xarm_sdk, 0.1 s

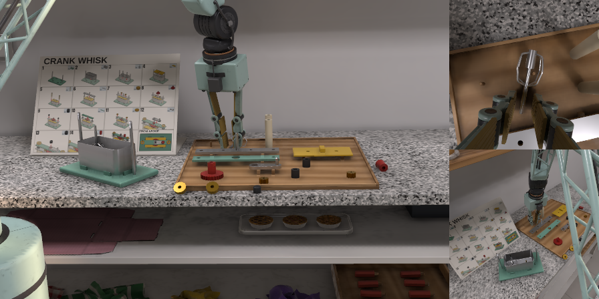R 252 -785 36, 10 -18 -98, -86 -52 0, 27. Base. Camera -1131 209 492, 79 -55 -27, -58 -81 -3
arm.set_servo_cartesian([251.5, -785.1, 36.2, 179.9, -11.8, -58.9])
arm.set_gripper_position(130)
base.move(0.0, 0.0, 0.0)

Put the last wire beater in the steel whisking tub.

arm.set_servo_cartesian([251.6, -785.2, 35.3, 179.9, -11.8, -58.9])
arm.set_gripper_position(0)
base.move(0.1, 0.0, 0.0)
